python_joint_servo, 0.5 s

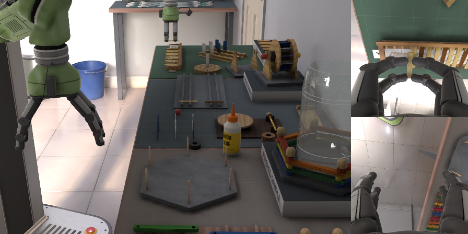R joints 30 -12 86 34 128 137 71, 461 -415 130, 0 0 -100, 89 45 0, 126, tips 18 -74 147, 18 74 147, -18 74 147, -18 -74 147. L joints 72 25 54 7 33 -105 71, 245 714 44, 0 -2 -100, 35 -94 1, 6, tips 19 11 130, 18 -10 130, -18 -11 130, -18 11 130. Torso joints 716. Base. Camera 951 -1079 503, -33 86 -39, 93 35 -1
right.servo_j([0.523, -0.212, 1.494, 0.593, 2.240, 2.387, 1.247])
right.gripper.move(0.126)
right.move_thumb(0.018, -0.074, 0.147)
right.move_index(0.018, 0.074, 0.147)
right.move_middle(-0.018, 0.074, 0.147)
right.move_ring(-0.018, -0.074, 0.147)
left.servo_j([1.265, 0.434, 0.947, 0.123, 0.583, -1.836, 1.238])
left.gripper.move(0.006)
left.move_thumb(0.019, 0.011, 0.130)
left.move_index(0.018, -0.010, 0.130)
left.move_middle(-0.018, -0.011, 0.130)
left.move_ring(-0.018, 0.011, 0.130)
torso.move(0.716)
base.move(0.000, 0.000, 0.000)

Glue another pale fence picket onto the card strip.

right.servo_j([0.522, -0.213, 1.494, 0.594, 2.239, 2.387, 1.248])
left.servo_j([1.271, 0.474, 0.886, 0.129, 0.564, -1.804, 1.207])
left.gripper.move(0.000)
left.move_thumb(0.019, 0.008, 0.128)
left.move_index(0.018, -0.006, 0.128)
left.move_middle(-0.018, -0.006, 0.127)
left.move_ring(-0.018, 0.005, 0.127)
